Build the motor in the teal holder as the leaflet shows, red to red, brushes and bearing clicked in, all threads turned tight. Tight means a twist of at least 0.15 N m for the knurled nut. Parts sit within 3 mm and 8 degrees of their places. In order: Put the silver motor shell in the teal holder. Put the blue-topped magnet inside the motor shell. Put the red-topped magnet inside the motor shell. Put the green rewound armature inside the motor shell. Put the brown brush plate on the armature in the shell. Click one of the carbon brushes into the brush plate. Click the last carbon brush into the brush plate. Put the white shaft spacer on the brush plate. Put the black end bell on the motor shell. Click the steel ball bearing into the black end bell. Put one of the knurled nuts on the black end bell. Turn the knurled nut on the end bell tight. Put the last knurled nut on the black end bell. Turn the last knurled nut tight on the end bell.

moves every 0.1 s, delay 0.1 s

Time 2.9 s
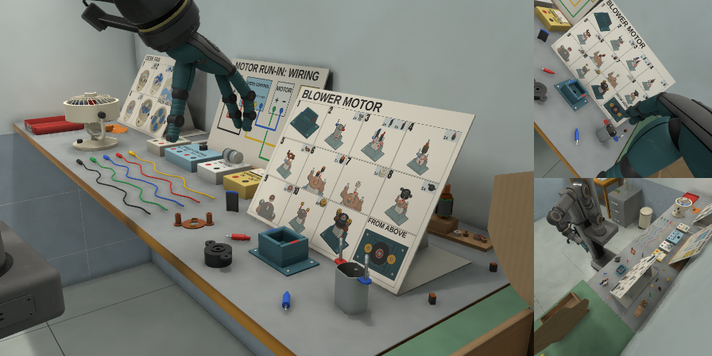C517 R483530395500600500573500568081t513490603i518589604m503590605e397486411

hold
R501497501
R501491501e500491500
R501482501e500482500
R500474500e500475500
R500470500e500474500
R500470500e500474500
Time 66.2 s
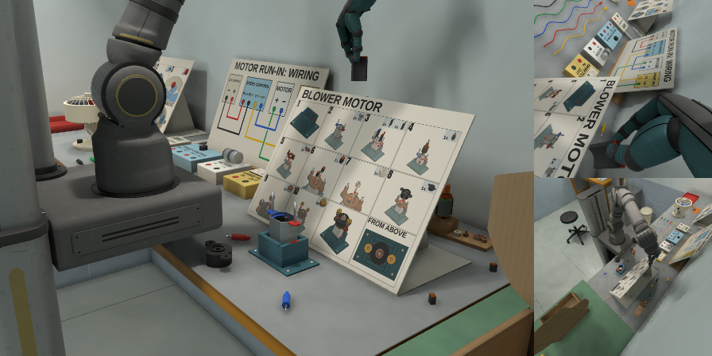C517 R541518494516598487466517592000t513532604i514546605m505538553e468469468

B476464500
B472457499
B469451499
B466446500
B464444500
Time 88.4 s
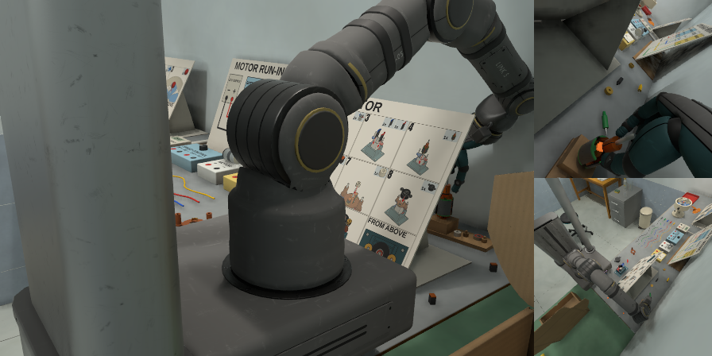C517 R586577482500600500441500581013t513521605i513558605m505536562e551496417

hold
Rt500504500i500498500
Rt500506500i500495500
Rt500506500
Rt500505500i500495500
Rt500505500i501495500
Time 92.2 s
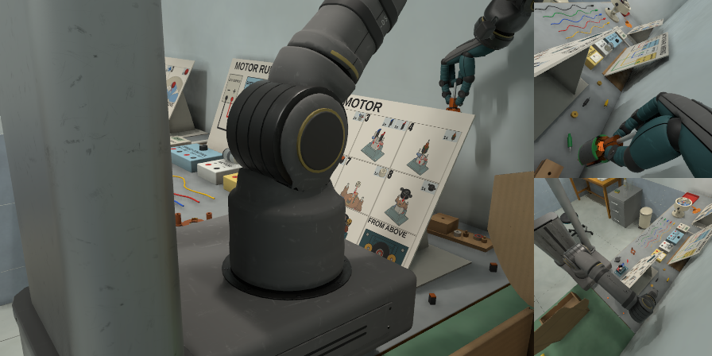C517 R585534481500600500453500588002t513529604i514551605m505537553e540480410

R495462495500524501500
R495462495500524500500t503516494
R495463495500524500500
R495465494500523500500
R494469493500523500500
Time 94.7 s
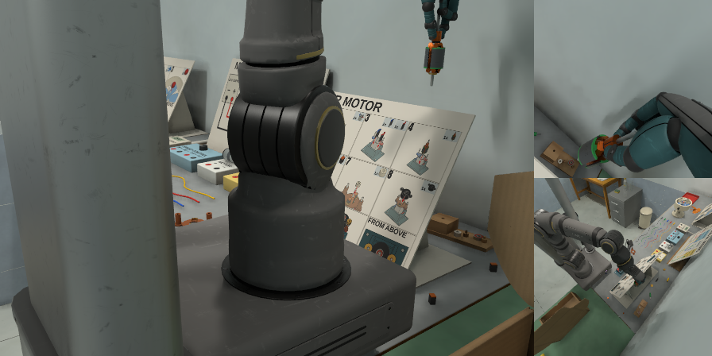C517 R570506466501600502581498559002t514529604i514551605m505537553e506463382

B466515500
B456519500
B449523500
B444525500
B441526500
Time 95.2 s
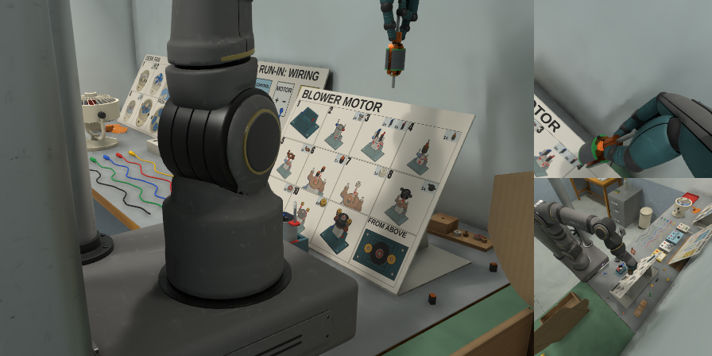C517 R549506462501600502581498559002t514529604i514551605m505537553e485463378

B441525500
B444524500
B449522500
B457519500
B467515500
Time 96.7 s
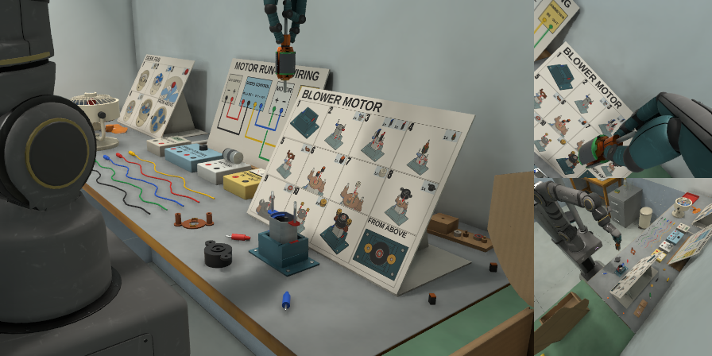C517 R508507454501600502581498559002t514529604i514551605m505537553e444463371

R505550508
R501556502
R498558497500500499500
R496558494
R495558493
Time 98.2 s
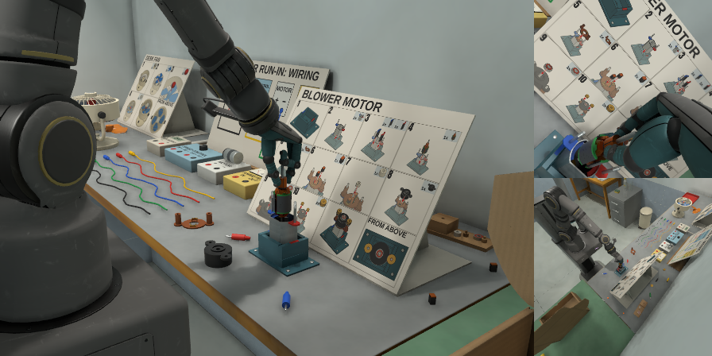C517 R506565453502600502581498559002t514529604i514551605m505537553e452467387

hold
R501499499
hold
R502500499499500499500
R503500498
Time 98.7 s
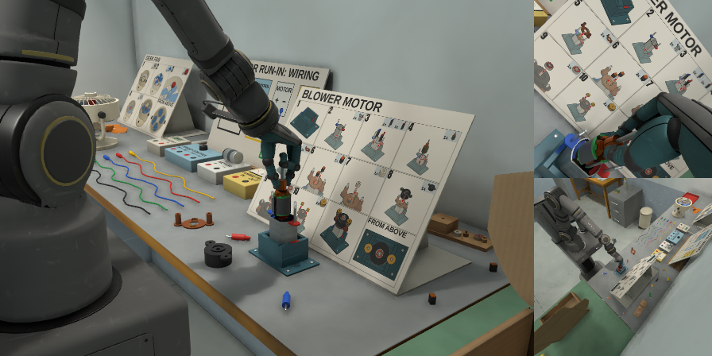C517 R506566453502600502581498559002t514529604i514551605m505537553e452467387

hold
R502500499
R501502499
R500504500
R500506499
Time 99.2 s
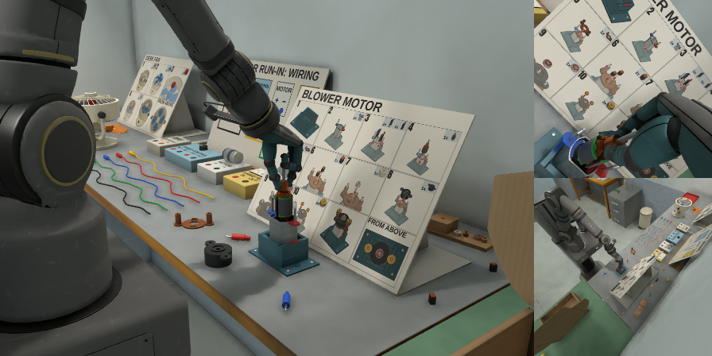C517 R507566453503600501581497559002t514529604i514551605m505537553e452467388

R500506500
R501506499
R501506500
R501506500
R501506500
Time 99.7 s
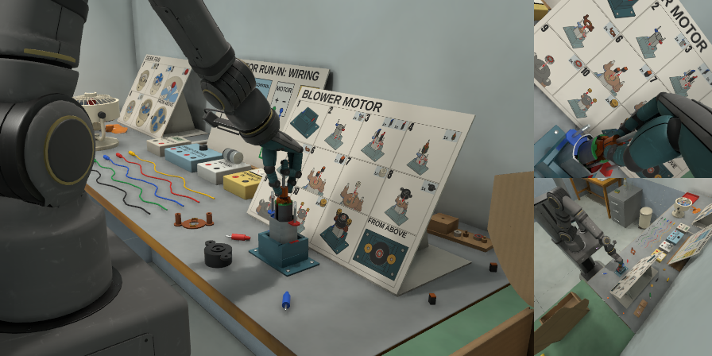C517 R506569453502600501581497559002t514529604i514551605m505537553e452468390

R500506499
R500506499
R501506499
R501506500
R501506500
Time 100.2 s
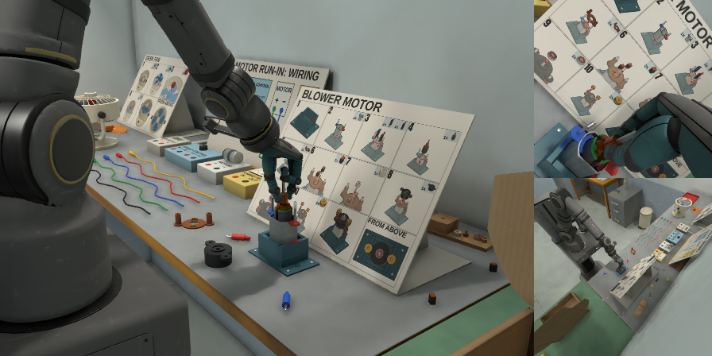C517 R506572453503600501581497559002t514529604i514551605m505537553e452469393

R500506499
R500506499
R500507499
R501507500
R501506500
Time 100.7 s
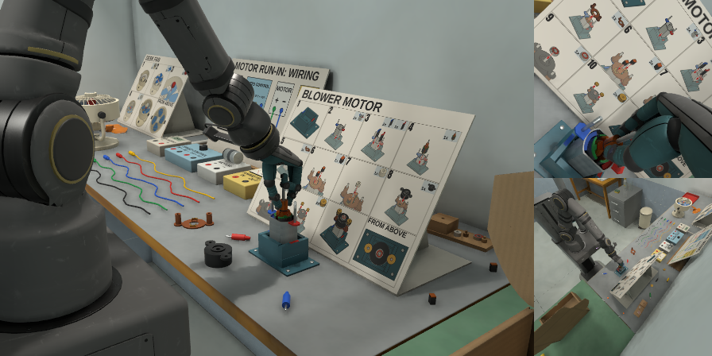C517 R506575453503600501581497559002t514529604i514551605m505537553e453470395

R501505500
R501506499
R501506499
R501506499
hold
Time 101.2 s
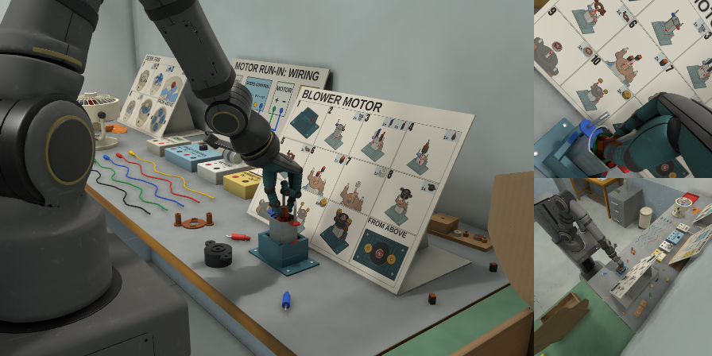C517 R507578453503600501581497559002t514529604i514551605m505537553e455471396

hold
R501499500
R500499500
hold
hold
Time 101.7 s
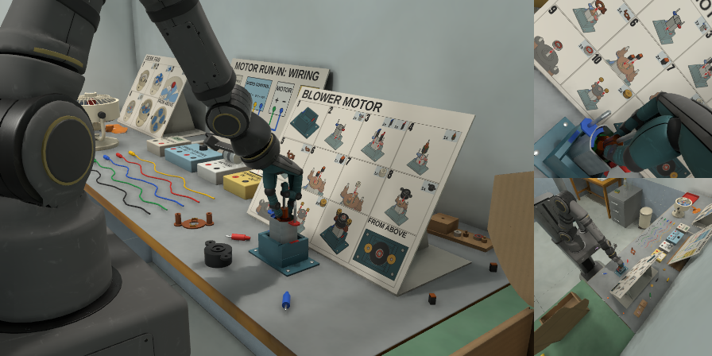C517 R507579453503600501581497559002t514529604i514551605m505537553e455471397

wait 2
R501500499t501511496i501488496
Rt500503499i500497499
Rt500499500i500501500
Rt500499500i500501500
Rt500498500i500502500
Rt500498500i500502500
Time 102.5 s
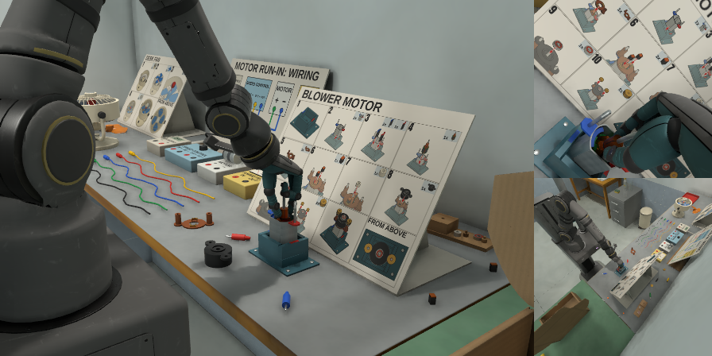C517 R507579453503600501581497559005t514528605i513553605m505537553e455471396

Rt500493500i500506500m500500502
Rt500493500i500506500m500500505
Rt499494500
Rm500500505
Ri499500500m500500504
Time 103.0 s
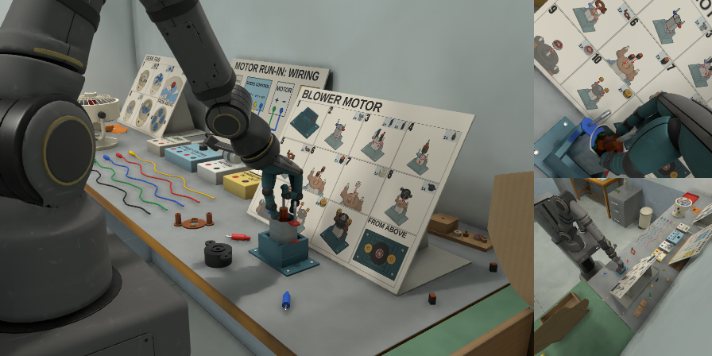C517 R507579453503600501581497559015t514520605i513559605m505537557e455471397

Rm500499504
hold
hold
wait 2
R501498500
R501495500
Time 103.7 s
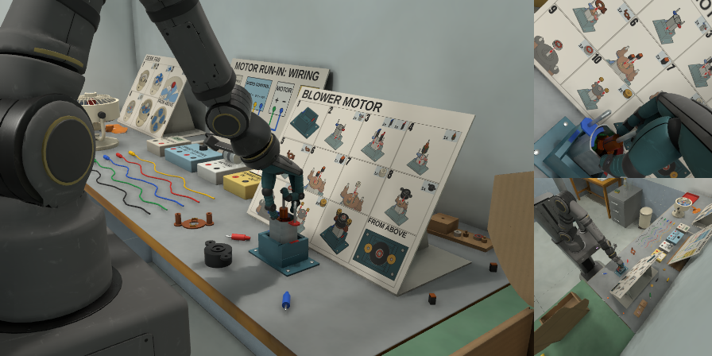C517 R507579453503600501581497559016t513519605i512560605m506536562e455471396

R500491500
R500488499
R500485499
R501481499
R501478500
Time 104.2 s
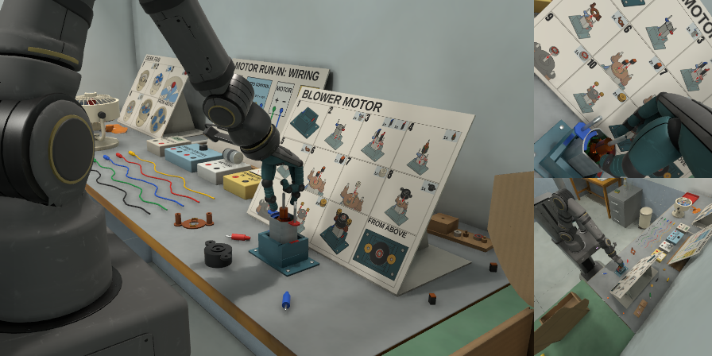C517 R507574453503600501581497559016t513519605i512560605m506536562e453470395

R500476500
R500478499
R500485499
hold
hold
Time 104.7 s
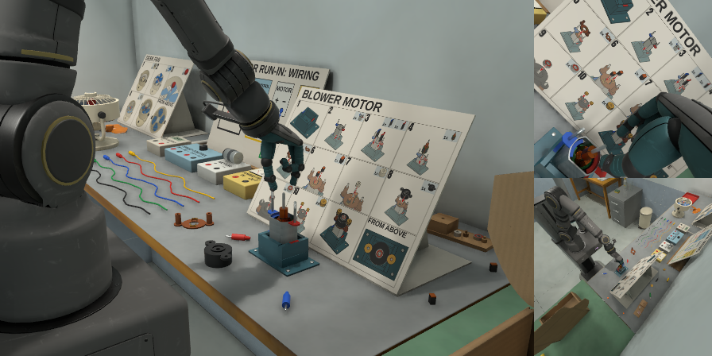C517 R506565453503600501581497559016t513519605i512560605m506536562e452467387

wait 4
Rt499496501i500505501m499500505
Rt499487501i502515501m499503518
Rt500478500i501520500m498527538
Rt500476498i504520499m498549537
Rt500482497i504516497m499549521
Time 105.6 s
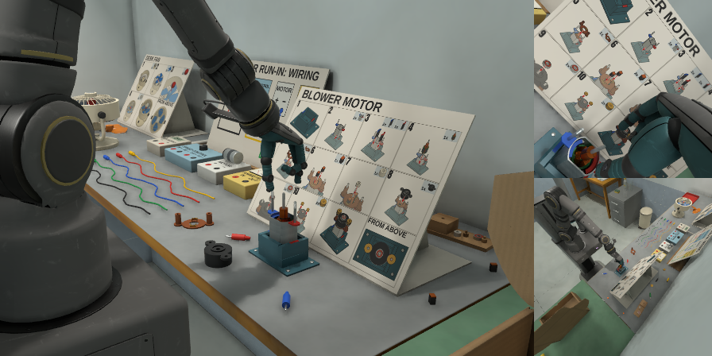C517 R506565453503600501581497559037t512507606i514574607m504540584e452467387

Rm500527504
Rm501512499
Ri501503499
Rm500503500
hold
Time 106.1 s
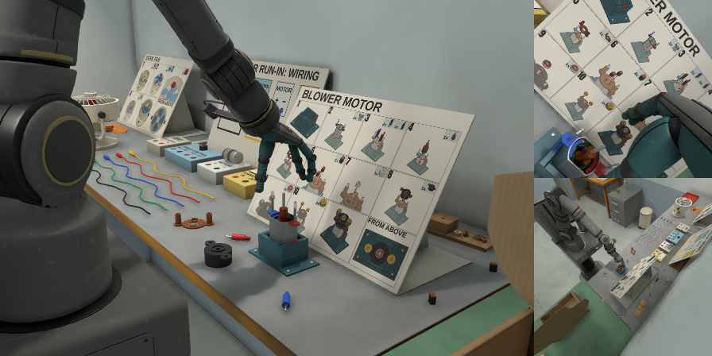C517 R506565453503600501581497559081t512490603i517586605m504589605e452467387

hold
R492499507500503500500
R483499516500508500500
R470500526500513500500
R462502533500517501500
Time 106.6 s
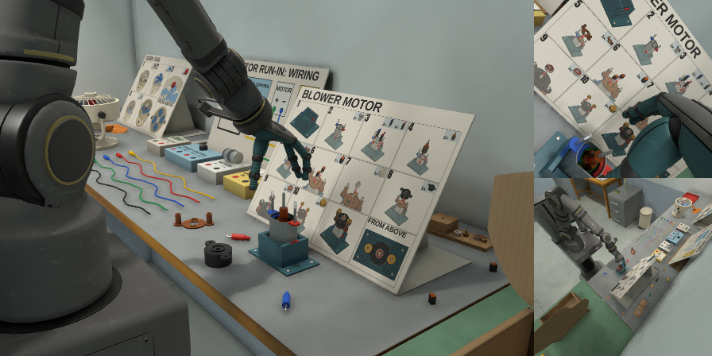C517 R503565456503600501584497554081t512489603i518588605m503590605e451467388

R457504537500519501500
R455507539500521501500
R455512538500521501500
R456516537500521501500
R458521535500517501500
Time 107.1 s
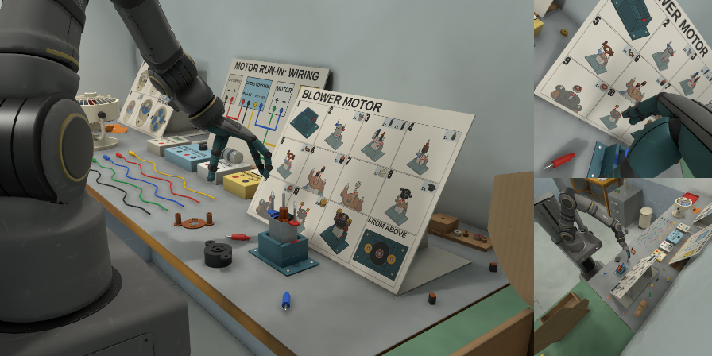C517 R484568472501600500596499527081t512489603i518588605m503590605e447472400

R459526535500512501500
R462530532500509500500
R465532529501507500500
R471530524501506500500
R477528520501505501500
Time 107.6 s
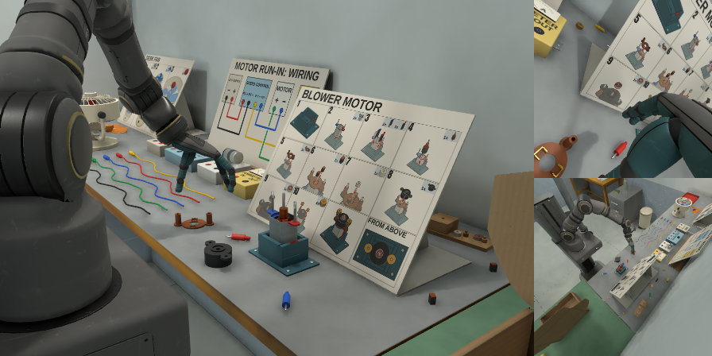C517 R467580487501600499600499510081t512489603i518588605m503590605e441485417

R483523515501504501500
R488518511501503500500
R493510506
R497505502500501500500
hold
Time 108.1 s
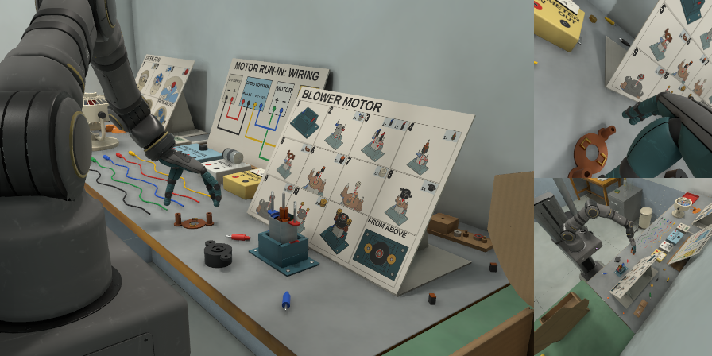C517 R461589492501600500600499505081t512489603i518588605m503590605e438496424

hold
R501499500
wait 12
R501501499
R502505500
R502511501500499501500
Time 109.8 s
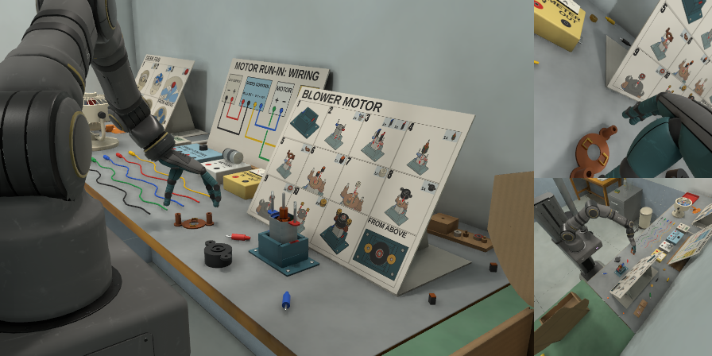C517 R461589492501600500600499504081t512489603i518588605m503590605e438496425

R502515501
R502516501
R501513500
R501510500
hold
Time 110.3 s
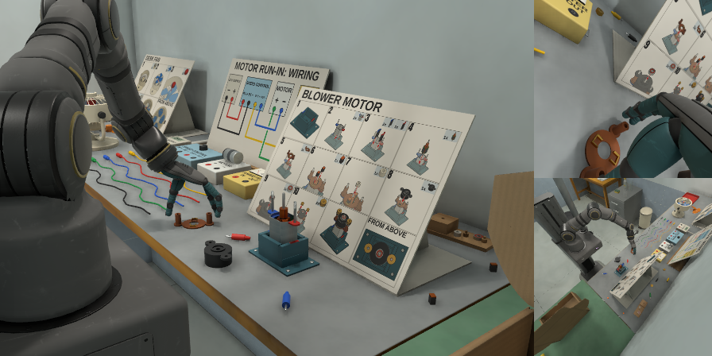C517 R461595493500600500600500505081t512489603i518588605m503590605e438500427

R501503499
hold
hold
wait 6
Rt500504501i500498500m500499500
Rt500511502i500495501m500495500
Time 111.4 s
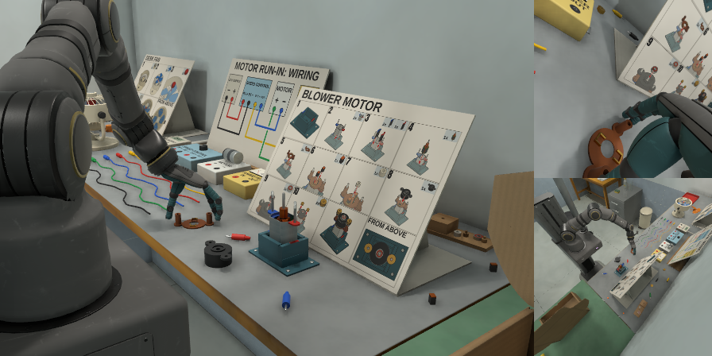C517 R461596493500600500600500505081t512489603i518588605m503590605e438501427

Ri500496500
Ri500499499m500495500
Rt500504500i500502499m500495500
Rt500499500m500499500
Rt501500500i500506498
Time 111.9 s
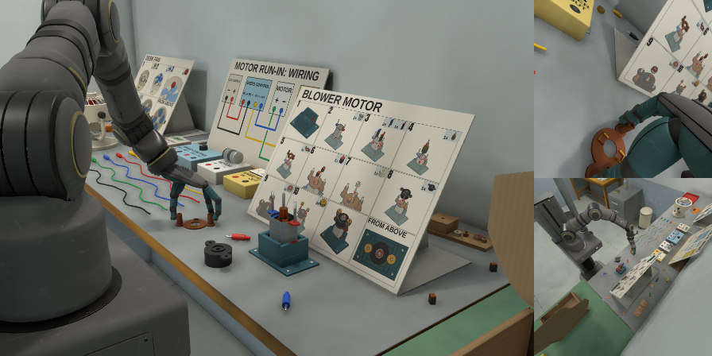C517 R461596493500600500600500505070t512499605i518579607m503584605e438501427

Rt500505501i500505499m500498501
Rt500510501i500501500m500496501
Rt500512501i500498501m500495501
Rt500509501m500494500
Rt500508500
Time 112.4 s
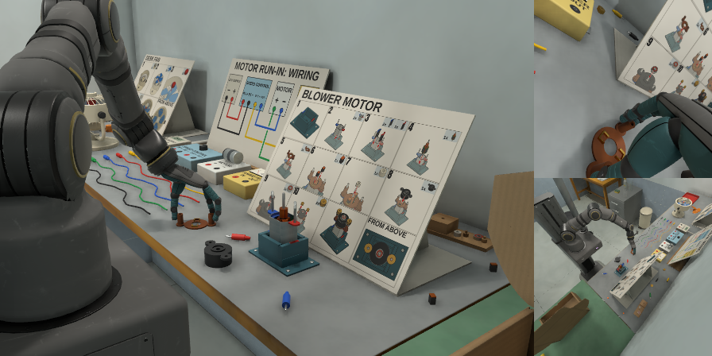C517 R461596493500600500600500505068t513502605i518580607m503585606e438501427

Rm501493500
Rm501493500
Ri500499500m501492500
R500494500
R500487500
R501481499t499509500i500499500
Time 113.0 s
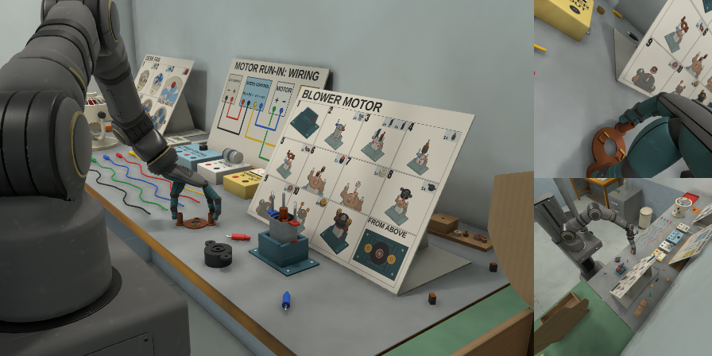C517 R461596493500600500600500505067t513502605i518579607m503584605e438501427

R501479499
R501483499
R500490500
hold
Rt500510500i499499500m500491500
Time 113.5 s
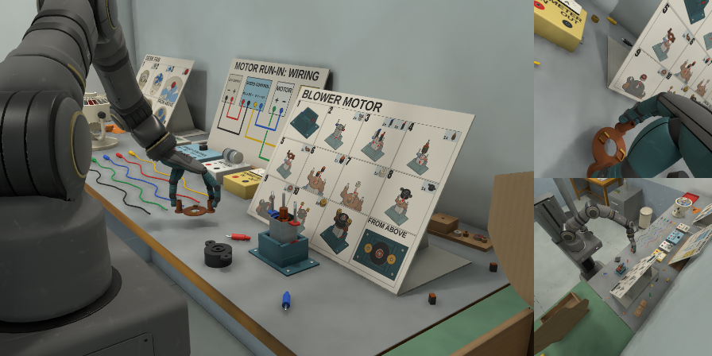C517 R461589493500600500600500505067t513502605i518579607m503584605e438496425

hold
R501499499
R506493496500503500500
R512483490500506500500
R520471483500511500500
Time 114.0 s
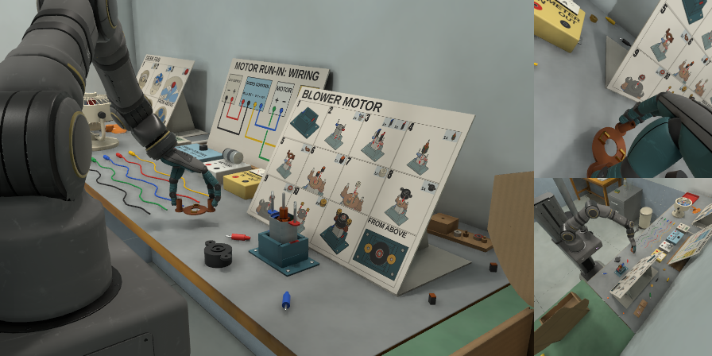C517 R462588492500600500600500504066t513503605i517579607m503584605e438496425

R527461477500515500500
R533455473500519500500
R537454470499521500500
R538458469499522500500
R539464468499523500500
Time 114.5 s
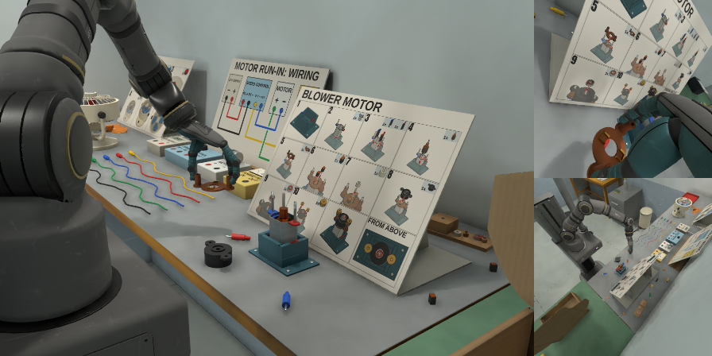C517 R474571482500600500598500479066t513503605i517579607m503584605e442486417

R538472468499523500500
R537480469499524500500
R536488470499524500500
R536493471499524500500
R533497473499524500500
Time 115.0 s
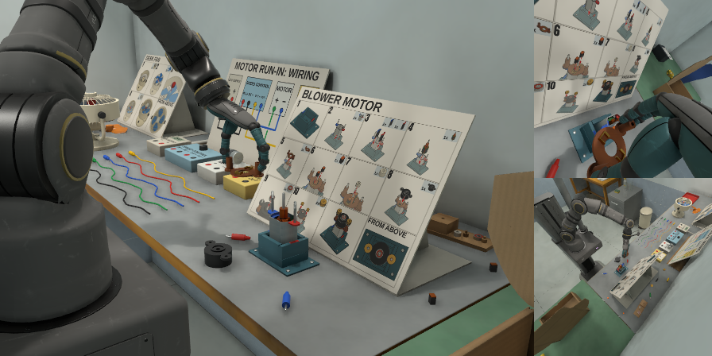C517 R490561469500600500584500446066t513503605i517579607m503584605e448481412

R530500475499524500500
R527503478500520500500
R527505478500515500500
R524507480500510500500
R520509483499507500500
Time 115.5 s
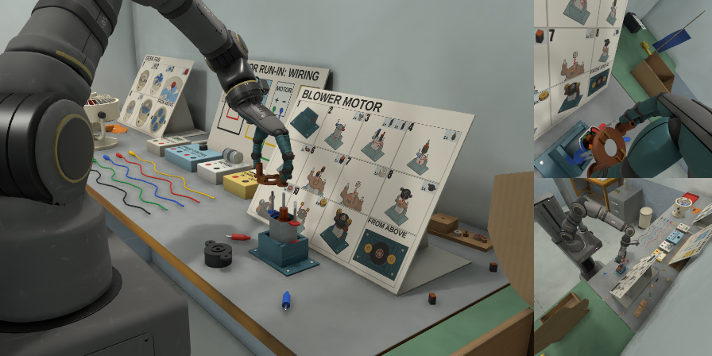C517 R502562459499600499565500424066t513503605i517579607m503584605e453482412

R513508489t499509500m502491500
hold
hold
hold
hold
hold
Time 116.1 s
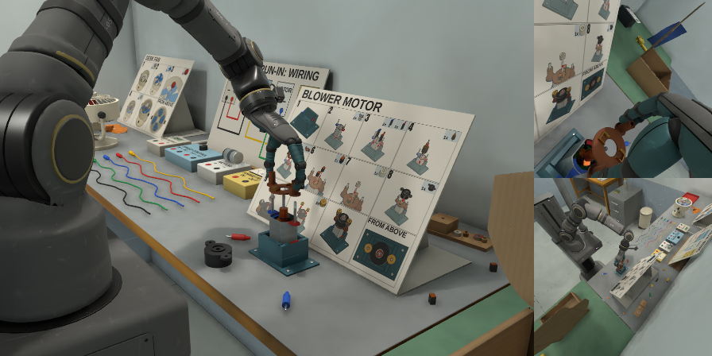C517 R506564455499600498561499421067t512502605i518579607m504584605e456483413

R501501500500500501500
R502502500
R502504500
R501505499
R500506499
R500506499
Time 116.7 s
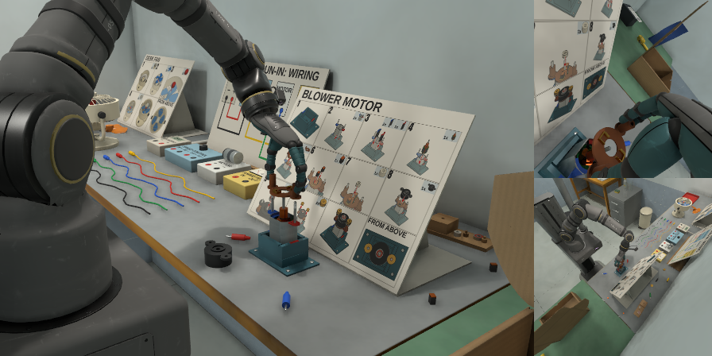C517 R507566455498600498561500421067t512502605i518579607m504584605e456483413

R501506499
R501506499
R501506499
R500506500
R500506500
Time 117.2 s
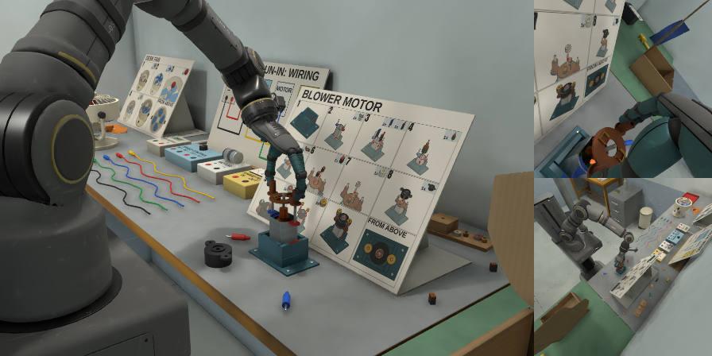C517 R507569455498600498561500421067t512502605i518579607m504584605e456484414

R501506500
R501506499
R501506499
R501506499t501510500m500492500
R501506499
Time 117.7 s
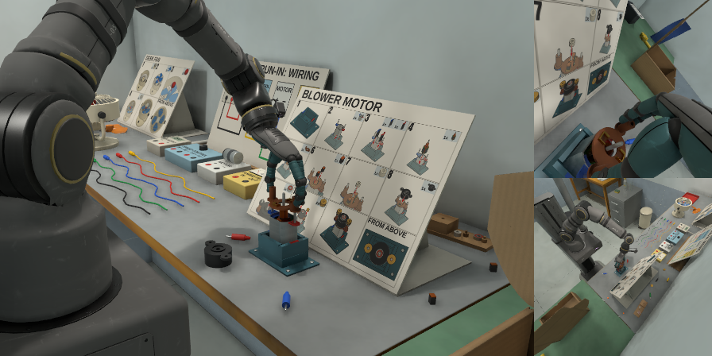C517 R507572455498600498561500421067t512502605i518579607m504584605e456486415

R500506499
R500506499
R500507500
R501507500
R501506500
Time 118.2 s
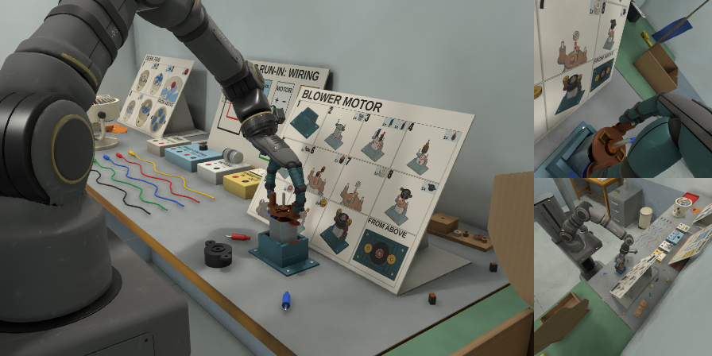C517 R507575455498600498561500421066t513503605i518579607m503584605e457487416

R501506499
R501506499
R501505499t499510500i500498500m501490500
R501503499
R501499499
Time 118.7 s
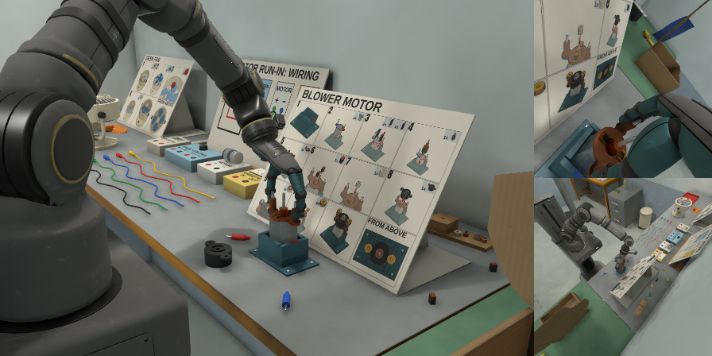C517 R507577455498600498561500421066t513502604i518578607m503584605e457488417

hold
hold
R500500500
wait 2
Rt500509500m500493500
Rt500503500i500499500m500497500
Rt500499500i500501500m500501500
Rt500499500i500502500
Rt500498500i500502500m500502500
